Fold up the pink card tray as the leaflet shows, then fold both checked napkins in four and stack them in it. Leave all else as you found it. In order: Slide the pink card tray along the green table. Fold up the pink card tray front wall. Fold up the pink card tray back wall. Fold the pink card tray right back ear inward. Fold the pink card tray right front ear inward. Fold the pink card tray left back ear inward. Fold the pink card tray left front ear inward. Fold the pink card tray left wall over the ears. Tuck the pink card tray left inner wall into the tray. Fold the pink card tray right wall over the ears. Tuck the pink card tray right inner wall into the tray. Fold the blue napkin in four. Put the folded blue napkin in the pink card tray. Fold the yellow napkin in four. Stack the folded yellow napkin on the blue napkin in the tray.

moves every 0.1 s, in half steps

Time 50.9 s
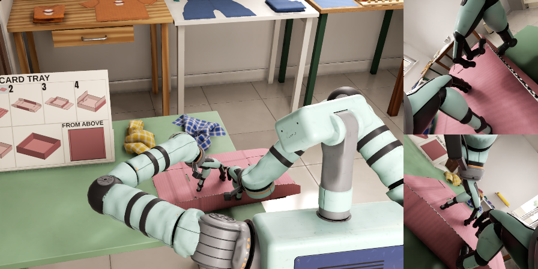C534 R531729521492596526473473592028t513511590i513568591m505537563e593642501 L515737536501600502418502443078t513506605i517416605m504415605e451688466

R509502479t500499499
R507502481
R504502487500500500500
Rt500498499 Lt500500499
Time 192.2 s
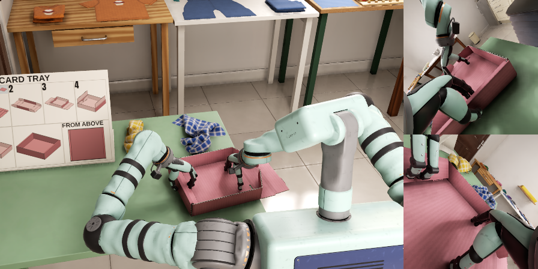C534 R533737543499600502462497593081t514492603i518589604m504590605e605652512 L493732526500600501407501463030t513479603i518437605m503436605e449707453

hold
hold
hold
hold
hold
hold
Rm499493502
hold
hold
hold
Rm498493502
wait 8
Rt500502500
hold
Lt500500501i500500501m500500501
Lt501490501i500502500m500502500
Rm498492501 Li501509501m500510501
Li502509501m499511501
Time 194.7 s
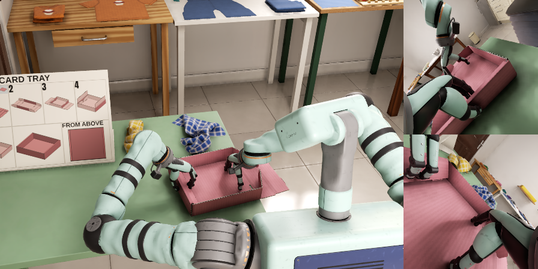C534 R533737543499600502462497593081t513492602i518589604m503590605e605652512 L493732526500600501407501463025t513474605i518437606m503437606e449707453

Lt501490499i503509501m499510501
Lt501485497i502509500m499512499
Lt502479495i500512499m500515497
Rm498492502 Lt502476492m501514496
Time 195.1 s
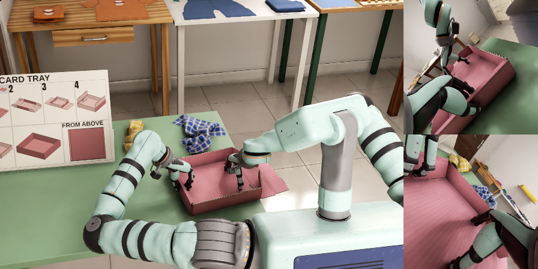C534 R533737543499600502462498593081t513492602i518589604m503590605e605652512 L493732526500600501407500463016t513472606i521443608m502443608e449707453

Lt501476491i498510498
Lt500479493
hold
hold
Rm498492503
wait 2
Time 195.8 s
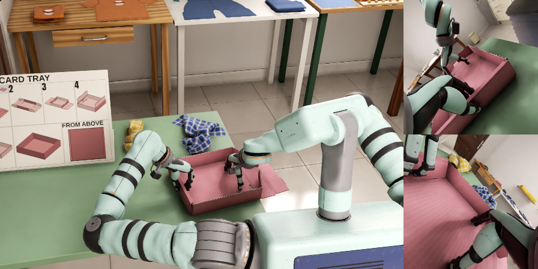C534 R533737543499600503462497593081t513493602i518589604m503590606e605652512 L493732526500600501407500463015t513472606i521444608m502444608e449707453

Rm499492502
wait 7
Rm499492501
hold
hold
hold
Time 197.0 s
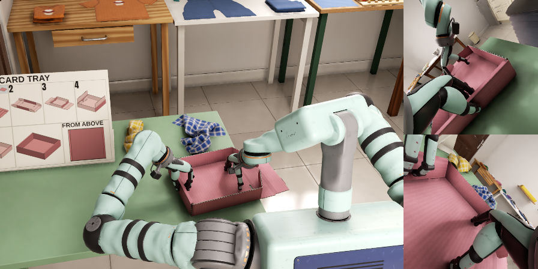C534 R533737543499600502462498593081t513493602i518589604m503590605e605652512 L493732526500600501407500463015t513472606i521444608m502444608e449707453

hold
hold
Rm498492502
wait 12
L500500502t501481493i496519494m502512495
L500498502t503468485i495528489m502517492
Lt505458476i495534484m502521490
L500496502i496533484
Lm500519491
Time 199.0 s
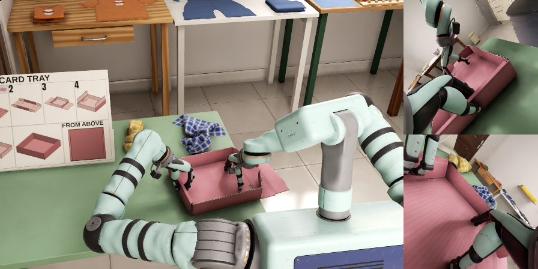C534 R533737543499600502462498593081t513493602i518589604m503590605e605652512 L493732526500600501407501463013t513472606i520447607m506446607e449707453

Li496531485
hold
hold
Rm499492502 Lt506459476i497528486m501515493
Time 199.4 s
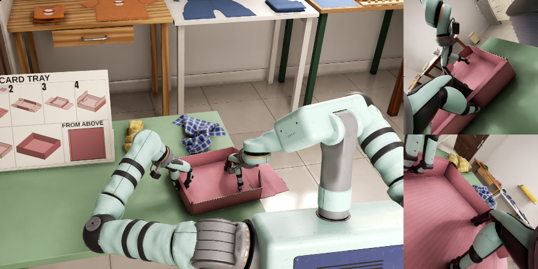C534 R533737543499600502463498593081t513493602i518589604m502590605e605652512 L492732526500600500407500463004t512468605i518452606m503451606e449707453

hold
Lm500511495
R504512497m501492502
hold
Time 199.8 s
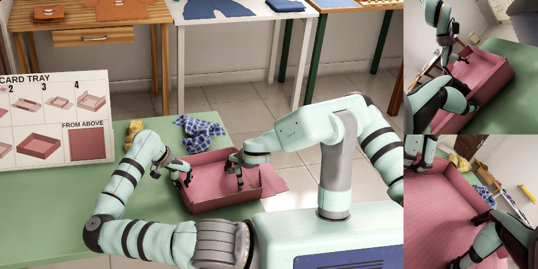C534 R533737543499600502463498593081t513493602i518589604m502590605e605652512 L492732526500600500407500463003t512468605i518452606m502452606e449707453

Rm501492503
hold
hold
Rm501493502 Li497524487m502510495
hold
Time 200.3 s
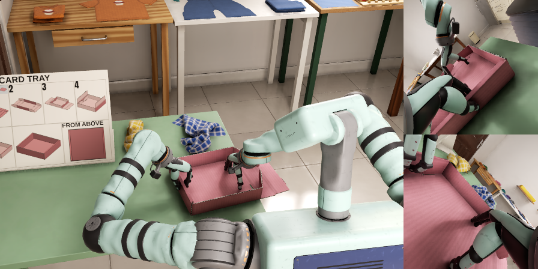C534 R533737543499600503463497593081t513493603i518589604m503589606e605652512 L492732526500600501407500463003t512468605i518453606m502452606e449707453

hold
Rm502493501
Rm502494501
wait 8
Rm502495501 Li497524488m501509496
hold
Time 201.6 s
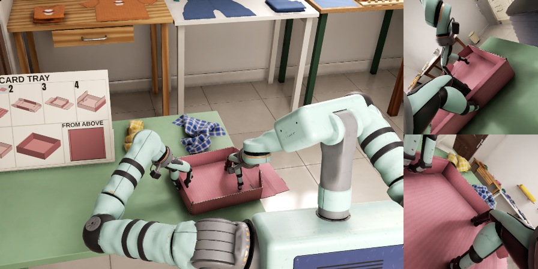C534 R533737543499600502463497593081t513493603i518589604m503589605e605652512 L492732526500600500407500463003t512467605i518452606m503451606e449707453

L504496499
L504500501
R503512495 L504502501
L504504501
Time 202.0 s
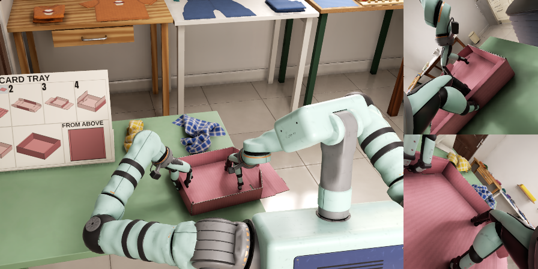C534 R533737543499600502463498593081t514494603i518589604m503590605e605652512 L492733526500600501407500463003t512467605i518452606m503451606e449707453

L504506501
R504514497 L504510501
L504512501
L504514501
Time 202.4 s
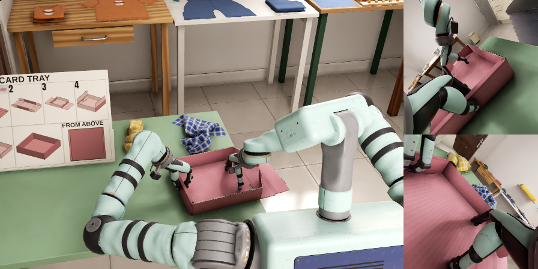C534 R534737543499600502463498593081t514494603i518589604m504590605e605652512 L492733526500600501407500463003t511467605i518452606m503451606e449708453

L504516501
Rt499500500 Lt507463478i498526486m501513493
hold
hold
hold
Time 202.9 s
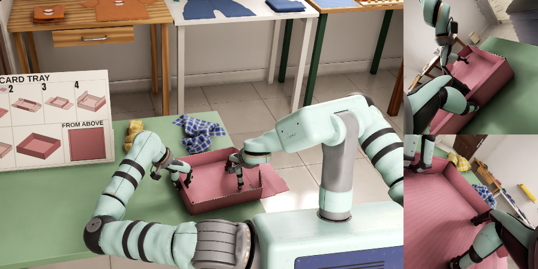C534 R534737543499600502463498593081t514494603i518589604m504590605e605652512 L493733526500600501407500463003t511468605i517453606m501452605e449708453

Rm501493502
hold
hold
hold
Rt498500500
Rm500493502
hold
R502514498
hold
hold
hold
Rm501492502
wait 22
Rm502492502
hold
hold
hold
hold
hold
hold
Rm501492501
hold
hold
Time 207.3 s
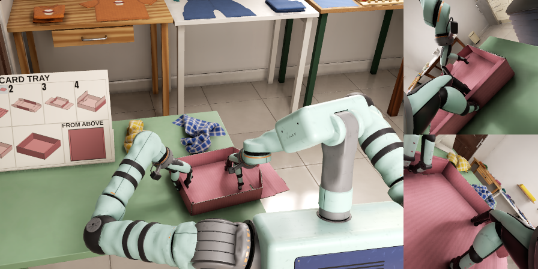C534 R533737543499600502464498593081t514494603i518589604m504590605e604652512 L493733526500600501407500463003t511468605i517453606m501452605e449708453

hold
hold
hold
hold
Rt498500500
Rm501491502
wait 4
R500500502e507516509
Re525538523
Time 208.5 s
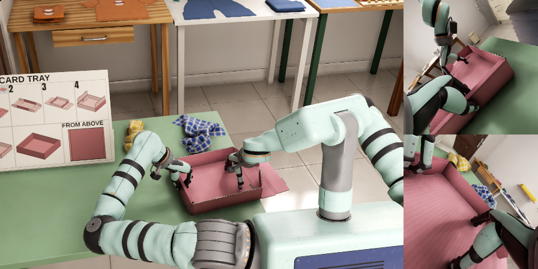C534 R533736543499600502463498593081t512494603i518589604m504588606e605653513 L493733526500600501407500463003t511468605i517453606m501452605e449708453

Rt500498501e537560531
Rt501496501m500498501e534568530
Rm500499501e530570524
R501496496496498499500m499501501e522552515
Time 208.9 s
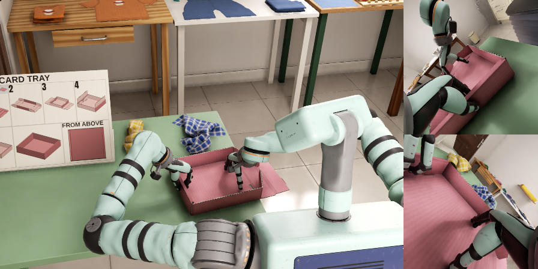C534 R533736543499600501463499593081t513490603i518589604m504584607e613666518 L493733526500600501407500463003t511468605i517453606m501452605e449708453

R500480488496494499500m499502500e511512505
R498462484498492498500m499504499e506486499
R496450486498492498500m500505498
R489452479496492499500
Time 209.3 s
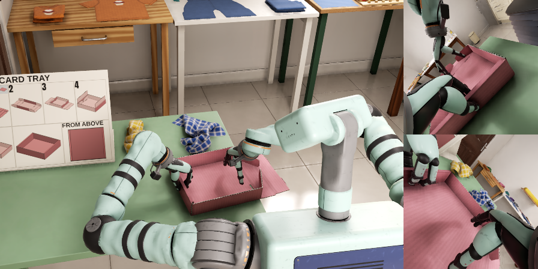C534 R533729541501600500458501591081t513490603i518589604m503588606e615664519 L493733526500600501407500463003t511468605i517453606m501452605e449708453

R479464463498490500500m500502499
R473474453500488500500
R471474452498488500500
R471480448498490500500
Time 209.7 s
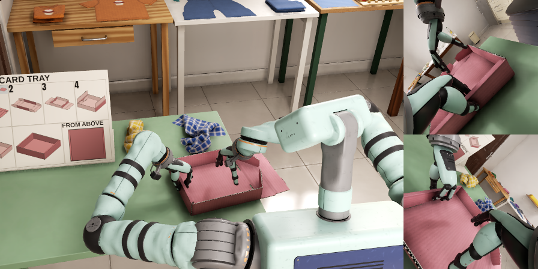C534 R526721529501600499450502587081t513490603i518589604m504590605e611660517 L493733526500600501407500463003t511468605i517453606m501452605e449708453

R468490446500492500500
R466498444500492500500
R466498444500492500500
R468498446498492500500
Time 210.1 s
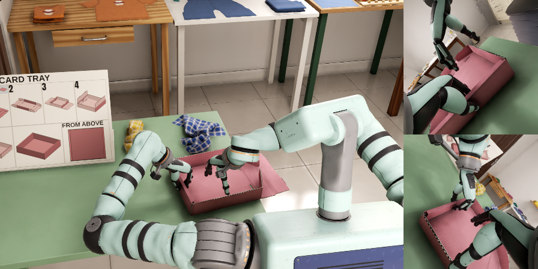C534 R518720517501600499445502583081t513490603i518589604m504590605e603658513 L493733526500600501407500463003t511468605i517453606m501452605e449708453

R468498446498492502500
R468500444500492502500
R468500444500492500500
R463500455498494500500
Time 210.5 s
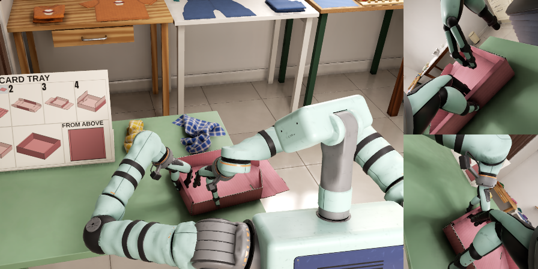C534 R510720504501600499440501580081t513490603i518589604m504590605e594657509 L493733526500600501407500463003t511468605i517453606m501452605e449708453

R455506468e457524480
R463508481e466532487
R485504494
hold
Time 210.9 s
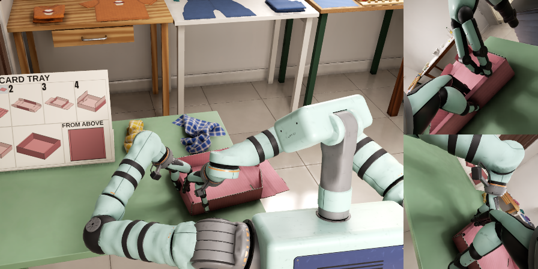C534 R504722501501600498439502580081t513490603i518589604m504590605e588661506 L493733526500600501407501463003t511468605i517453606m501452605e449708453

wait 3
R500500502
hold
hold
R500498502
hold
R502500502
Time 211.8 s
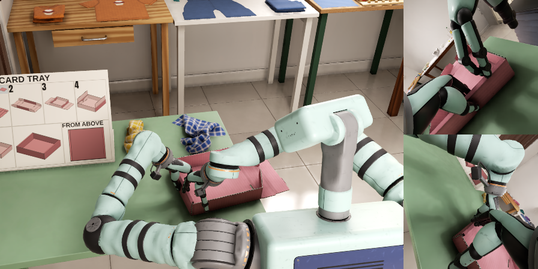C534 R504722501501600498439502579081t513490603i518589604m504590605e588661506 L493733526500600501407500463003t511468605i517453606m501452605e449708453

R504510501
R504518501
R502516502
R502512500
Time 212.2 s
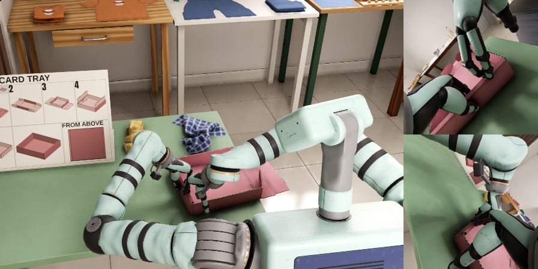C534 R504724501500600499439501580081t513490603i518589604m503590605e588662506 L493733526500600501407500463003t511468605i517453606m501452605e449708453

R502512500
hold
R502512502
Rm501499502
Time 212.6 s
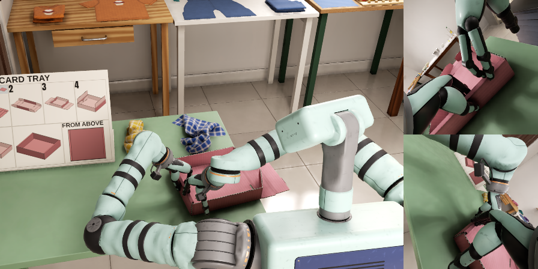C534 R504724501499600500439499580081t513490603i518589604m503590604e588662506 L493733526500600501407500463003t511468605i517453606m501452605e449708453

R502514502
hold
hold
hold
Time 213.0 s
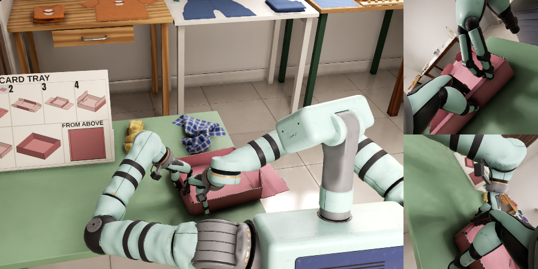C534 R504724501499600501439499580081t513490603i518589604m503590604e588662506 L493733526500600501407500463003t511468605i517453606m501452605e449708453

Rm501499503
R502514502
R502516502
hold
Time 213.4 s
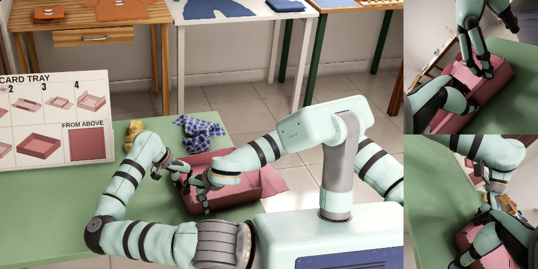C534 R504724501499600502440498580081t513490603i518589604m503590605e587662506 L493733526500600501407500463003t511468605i517453606m501452605e449708453

hold
hold
R503486504
R507460507
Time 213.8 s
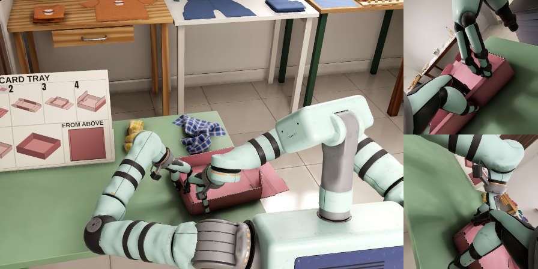C534 R504722502500600500439500580081t513490603i518589604m504589607e588662506 L493733526500600501407501463003t511468605i517453606m501452605e449708453

R520456515494498497500m500500499
R537466521495496497500
R544476526497496496500
R545480530498494498500
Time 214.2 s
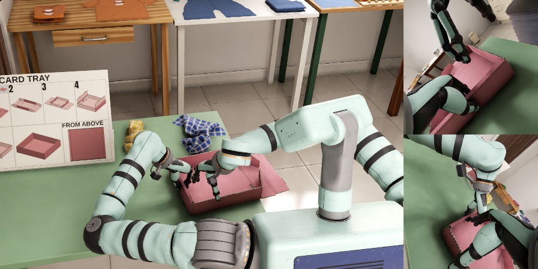C534 R512715506502600498437503578081t513490603i518589604m504590606e596656509 L493733526500600501407500463003t511468605i517453606m501452605e449708453

R549482536500486502500
R558486540503478504500
R562488542503476506500e588514534
R562488542503476506500e589516528
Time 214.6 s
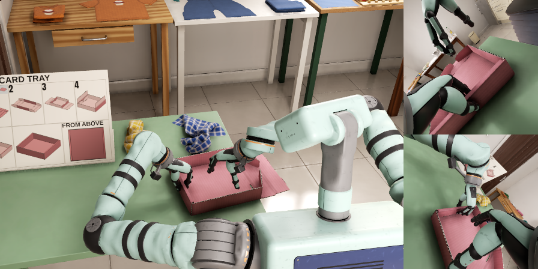C534 R523713514498600500427499568081t513490603i518589604m504590606e613657516 L493733526500600501407500463003t511468605i517453606m501452605e449708453

R562488542505476505500e588514520
R560490542505476505500e587518514
R562494542503478508500
R562498542504480512500
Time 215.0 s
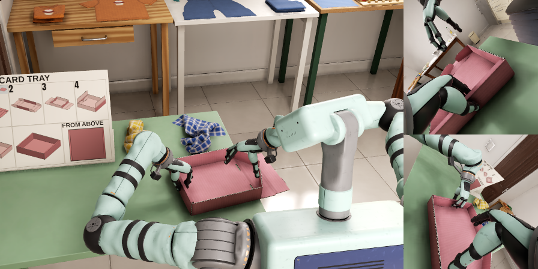C534 R537710523493600503416492553081t513490603i518589604m504590606e633660519 L493733526500600501407500463003t511468605i517453606m501452605e449708453

R562500542506480513500
R562500542506480513500
R564500542506482513500
R560500538506484513500
